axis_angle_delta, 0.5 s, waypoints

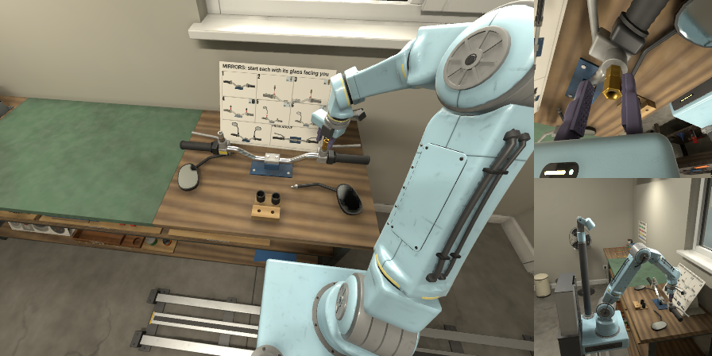R 519 54 154, 0 1 -100, -70 -71 -1, 35. Base. Camera 12 193 648, 58 7 -81, 12 -99 0

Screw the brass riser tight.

position: 0.1 -0.1 0.0; rotation: 0.14 -0.05 -0.99 0.2; gripper: 0.0
base: 0.0 0.0 0.0
